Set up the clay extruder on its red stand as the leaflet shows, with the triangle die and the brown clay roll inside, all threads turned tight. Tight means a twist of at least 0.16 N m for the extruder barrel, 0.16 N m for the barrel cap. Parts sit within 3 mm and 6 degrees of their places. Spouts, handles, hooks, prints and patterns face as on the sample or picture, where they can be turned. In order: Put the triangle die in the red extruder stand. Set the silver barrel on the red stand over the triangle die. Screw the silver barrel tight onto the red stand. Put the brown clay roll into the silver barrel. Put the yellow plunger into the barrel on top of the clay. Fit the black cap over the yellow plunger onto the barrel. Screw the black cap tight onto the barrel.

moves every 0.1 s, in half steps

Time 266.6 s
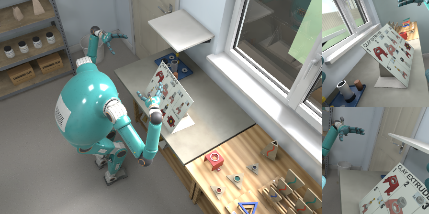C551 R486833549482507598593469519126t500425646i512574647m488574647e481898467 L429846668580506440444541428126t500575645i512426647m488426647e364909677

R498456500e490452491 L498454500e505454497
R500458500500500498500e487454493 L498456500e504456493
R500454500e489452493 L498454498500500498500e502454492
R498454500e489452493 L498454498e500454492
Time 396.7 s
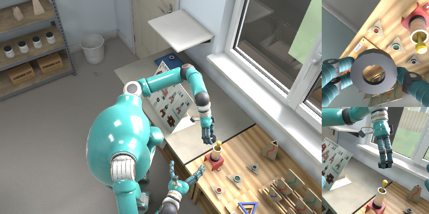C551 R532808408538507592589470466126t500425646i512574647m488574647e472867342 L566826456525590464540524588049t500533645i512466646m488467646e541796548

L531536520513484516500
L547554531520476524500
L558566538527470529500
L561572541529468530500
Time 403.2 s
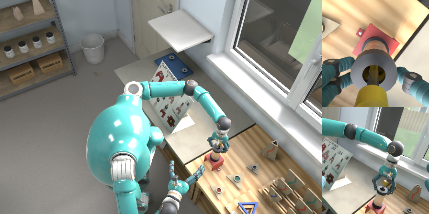C551 R532808408538507592589470466126t500425646i512574647m488574647e472867342 L584874471500600500413500549050t500533645i512466646m488467646e546815536

L498502499500534500500t500502500i500498500m500498500
Lt500503500i500497500m500497500
Li500497500m500497500
Lt500502500
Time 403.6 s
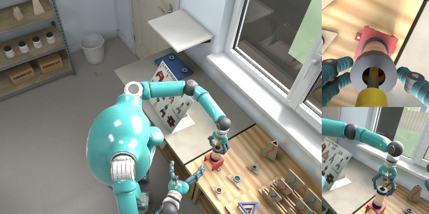C551 R532808408538507592589470466126t500425646i512574647m488574647e472867342 L584874470500600500425500566056t500536645i512463646m488463646e546815536

L502500501500496500500i500499500
L502500501500472500500t500502500
L500500500500444500500
L498500499500416500500
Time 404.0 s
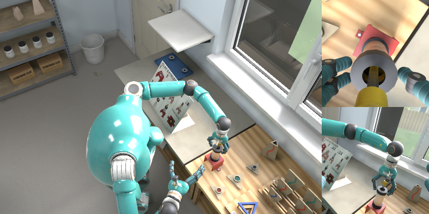C551 R532808408538507592589470466126t500425646i512574647m488574647e472867342 L584874471500600500413500549059t500538645i512462646m488462646e546815536

L499500497500398500500
L499500497500392500500
L501500498500390500500
L501500498500388500500
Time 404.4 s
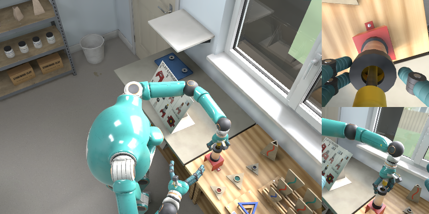C551 R532808408538507592589470466126t500425646i512574647m488574647e472867342 L584874470499600501404500473059t500538645i512462646m488462646e546815535

L501500498499388502500
L501500498500390500500
L501502498500390500500
L503500499500388500500
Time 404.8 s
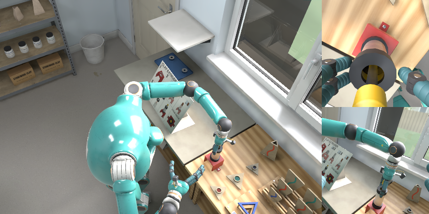C551 R532808408538507592589470466126t500425646i512574647m488574647e472867342 L584874470498600502447500415059t500538645i512462646m488462646e546815534

L503500499500388500500
L502500501500390500500
L502500501500390500500
L502500501500388500500
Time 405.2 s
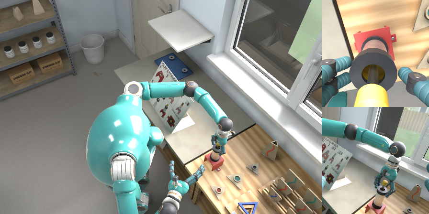C551 R532808408538507592589470466126t500425646i512574647m488574647e472867342 L585874470497600501537502407059t500538645i512462646m488462646e546815533

L502500501500388500500
L501500503500388500500
L501500503500388500500
L501502503500388500500
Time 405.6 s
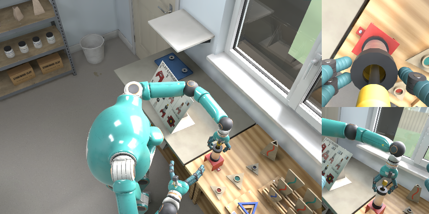C551 R532808408538507592589470466126t500425646i512574647m488574647e472867342 L585874470497600499594503465059t500538645i512462646m488462646e546814534

L499502502500390500500
L499500502500390500500
L499500502500388500500
L499500502500388500500
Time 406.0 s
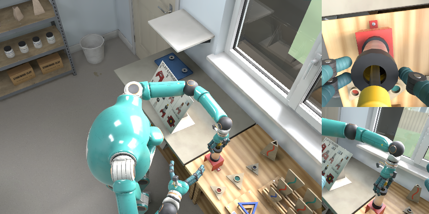C551 R532808408538507592589470466126t500425646i512574647m488574647e472867342 L585874470498600499589502546059t500538645i512462646m488462646e546814535

L499500502500390500500
L500500500500390500500
L500500500500392500500t500496500i500504500m500504500
L498500499500412500500t500495500i500505500m500505500
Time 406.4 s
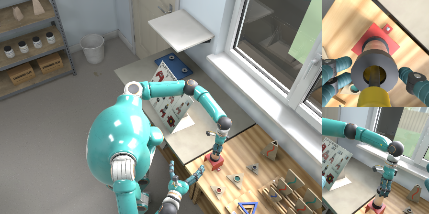C551 R532808408538507592589470466126t500425646i512574647m488574647e472867342 L585874471499600499527501596059t500538645i512463646m488462646e546814536

L497500501500436500500
L499500502500466500500t500501500i500505500m500505500
L500500500t500499500i500500501m500501500
Lt500489498i500508499m500508499
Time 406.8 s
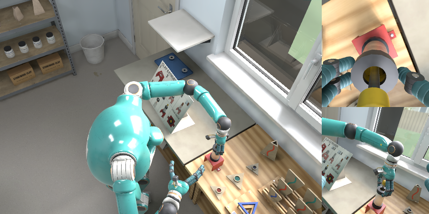C551 R532808408538507592589470466126t500425646i512574647m488574647e472867342 L584874471499600499497501600053t500536645i512466647m488466646e546814536

Lt500477495i500515497m500516497
L502500501498504499500t500471491i500522495m500522495
L502500501498528499500i500521494
L501500498500556500500t500471490i500523494m500524494
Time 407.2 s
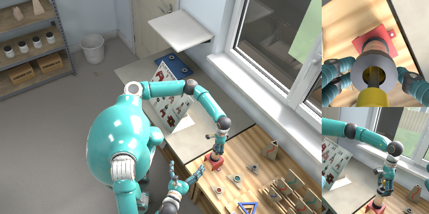C551 R532808408538507592589470466126t500425646i512574647m488574647e472867342 L584874471500600499501501600049t500533645i512467646m488467646e546814537

L503500499500582500500
L503500499500602500500
L502500496500610500500
L502500496500612500500
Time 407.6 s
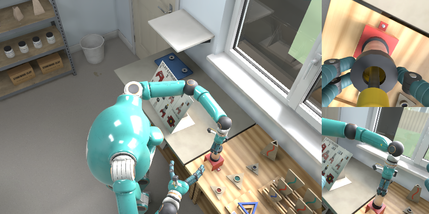C551 R532808408538507592589470466126t500425646i512574647m488574647e472867342 L585874471499600498561502579049t500533645i512467646m488467646e546814536

L502500496500612500500
L500500496500612500500
L500498496500610500500
L500498496500612500500
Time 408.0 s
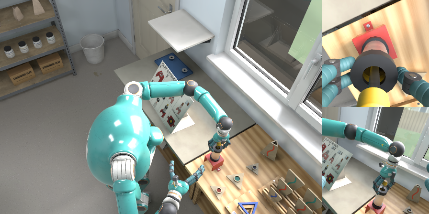C551 R532808408538507592589470466126t500425646i512574647m488574647e472867342 L585874471497600499600503498049t500533645i512467646m488467646e546815535

L498500495500612500500
L498500495500612500500
L498498495500612500500
L496498494500612500500
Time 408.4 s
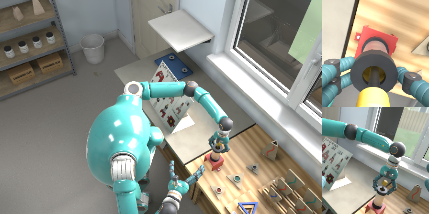C551 R532808408538507592589470466126t500425646i512574647m488574647e472867342 L585874470497600500566502425049t500533645i512467646m488467646e546815534

L495498496498612499500
L495498496498612499500
L494498498500614500500
L494498498500612500500
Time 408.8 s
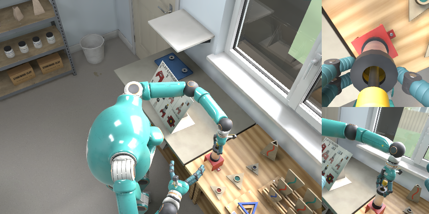C551 R532808408538507592589470466126t500425646i512574647m488574647e472867342 L585874470498600501487501401049t500533645i512467646m488467646e546815534

L494498498500612500500
L494498499500612500500
L496498500500612500500
L496498500500612500500
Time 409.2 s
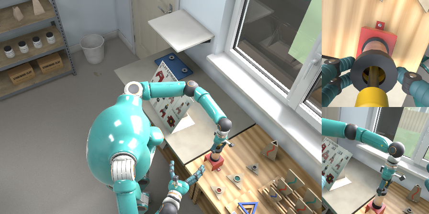C551 R532808408538507592589470466126t500425646i512574647m488574647e472867342 L584874470499600501418500442049t500533645i512467646m488467646e546815534

L496498500500612500500
L497498501500612500500
L497498501500612500500
L499498502500608500500t500479494i500518496m500518496
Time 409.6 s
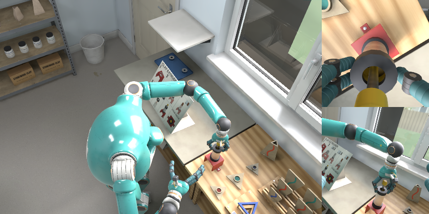C551 R532808408538507592589470466126t500425646i512574647m488574647e472867342 L584874470500600500402500522049t500532645i512467646m488467646e546815536

L499498502500590500500t500493499i500506499m500506499
L499498502500564500500t500501500i500499500m500499500
L500498500500534500500t500502500i500498500m500498500
Lt500503500i500497500m500497500
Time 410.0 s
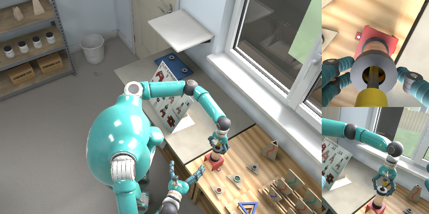C551 R532808408538507592589470466126t500425646i512574647m488574647e472867342 L584874471500600499425500566053t500535645i512465647m488465647e546815536

Lt500503500i500497500m500497500
Lm500497500
L500502500500496500500t500502500m500499500
L500502500500472500500t500502500
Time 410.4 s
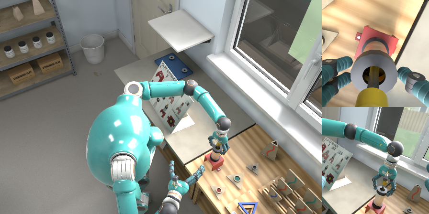C551 R532808408538507592589470466126t500425646i512574647m488574647e472867342 L584874470500600499424500565058t500537645i512463647m488462647e546815536

L498500499502444501500
L498500499502416501500
L500500500500398500500
L501500498498392499500
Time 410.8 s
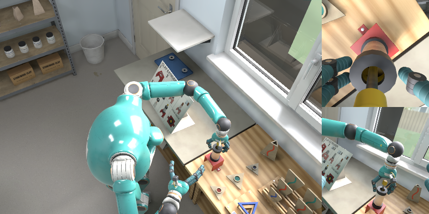C551 R532808408538507592589470466126t500425646i512574647m488574647e472867342 L584874470500600501401499513060t500539645i512462647m488462647e546815535

L501500498500390500500
L501500498500388500500
L501500498500388500500
L501500498500388500500
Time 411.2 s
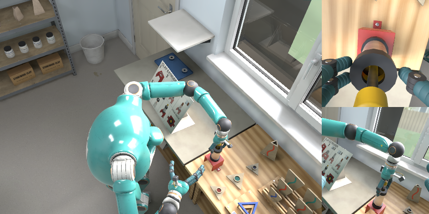C551 R532808408538507592589470466126t500425646i512574647m488574647e472867342 L584874470499600501424500435060t500539645i512462647m488462647e546815534

L501500498500390500500
L501500498500390500500
L503498499500388500500
L502498501500388500500
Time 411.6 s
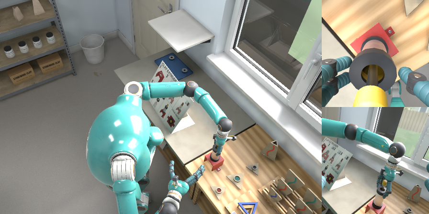C551 R532808408538507592589470466126t500425646i512574647m488574647e472867342 L584874470497600501496501400060t500539645i512462647m488462647e546815533

L502500501500388500500
L502500501500390500500
L502500501500388500500
L501500503500388500500
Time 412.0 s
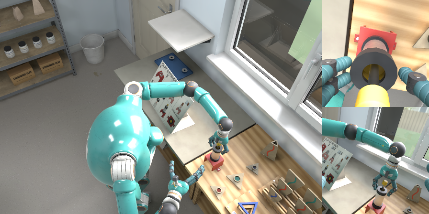C551 R532808408538507592589470466126t500425646i512574647m488574647e472867342 L585874470497600500572502430060t500539645i512462647m488462647e546814534

L501500503500388500500
L501500503500388500500
L499500502500388500500
L499500502500390500500
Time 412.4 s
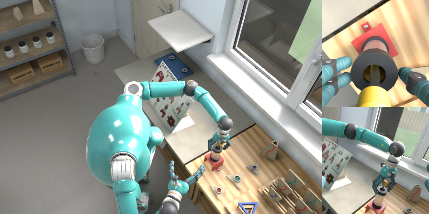C551 R532808408538507592589470466126t500425646i512574647m488574647e472867342 L585874470497600499600503506060t500539645i512462647m488462647e546814535

L499500502500390500500
L499500502500390500500
L499500502500388500500
L500500500500388500500
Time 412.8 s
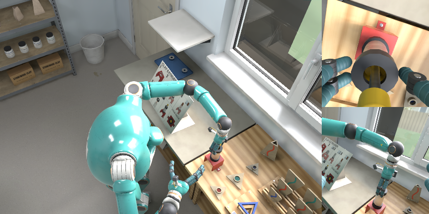C551 R532808408538507592589470466126t500425646i512574647m488574647e472867342 L585874471499600499562502578060t500539645i512462647m488462647e546814536

L500500500500392500500t500496500i500504500m500504500
L497500501500412500500t500495500i500505500m500505500
L497500501500436500500i500505500m500505500
L500500500500466500500t500495500i500505500m500505500
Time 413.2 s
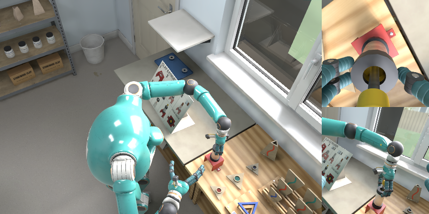C551 R532808408538507592589470466126t500425646i512574647m488574647e472867342 L584874471499600499501501600053t500536645i512465647m488465647e546814536

Lt500499500i500501500m500501500
L500500500500498500500t500489498i500508498m500508498
Lt500478494i500516496m500516496
Lt500471490i500522494m500522494
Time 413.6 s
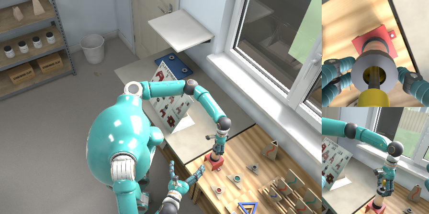C551 R532808408538507592589470466126t500425646i512574647m488574647e472867342 L584874471500600499496501600050t500534645i512467646m488467646e546814536

L500500500500506500500t500472491
L500500500500528500500t500471490i500523494m500523494
L502500501500556500500t500472491
L503500499500582500500
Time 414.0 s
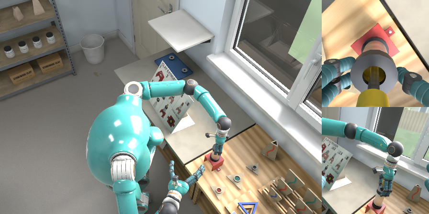C551 R532808408538507592589470466126t500425646i512574647m488574647e472867342 L585874471499600499526501597049t500533645i512467646m488467646e546814536

L503500499500600500500
L501500498500606500500
L502500496500608500500
L502500496500610500500
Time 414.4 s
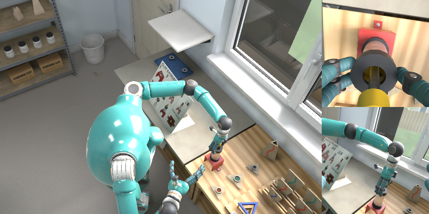C551 R532808408538507592589470466126t500425646i512574647m488574647e472867342 L585874471498600499587503550049t500533645i512467646m488467646e546814536

L502498496500610500500
L500498496500610500500
L500500496500610500500
L498498495500610500500
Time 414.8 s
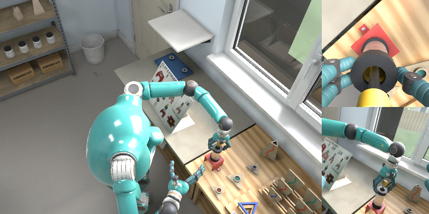C551 R532808408538507592589470466126t500425646i512574647m488574647e472867342 L585874470497600499595503470049t500533645i512467646m488467646e546814535

L498498495500610500500
L498500495500610500500
L496498494500610500500
L495498496500610500500
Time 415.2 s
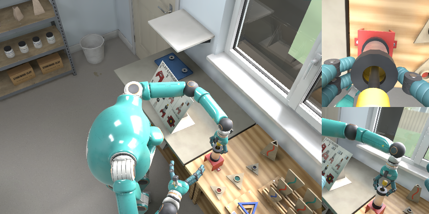C551 R532808408538507592589470466126t500425646i512574647m488574647e472867342 L585875470497600501543502410049t500533645i512467646m488467646e546815534

L495498496500610500500
L495498496500610500500
L494498498500610500500
L494498498500610500500
